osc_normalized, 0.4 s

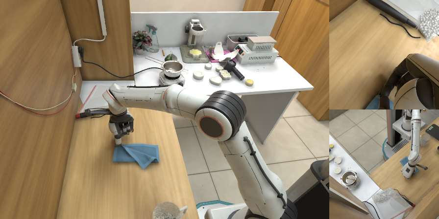R 507 -442 16, -1 48 -88, 2 -88 -48, 0, tips 24 58 155, 27 75 155, 9 64 91, -14 60 82, -31 58 74. Camera 433 153 809, -16 -70 -69, -98 17 5

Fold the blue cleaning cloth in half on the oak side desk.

[-0.006, 0.002, 0.072, -0.009, 0.001, 0.000, 0.81, -0.003, -0.100, 0.023, -0.013, 0.091, 0.018, 0.000, -0.012, 0.040, 0.001, -0.011, 0.040, -0.004, -0.009, 0.040]
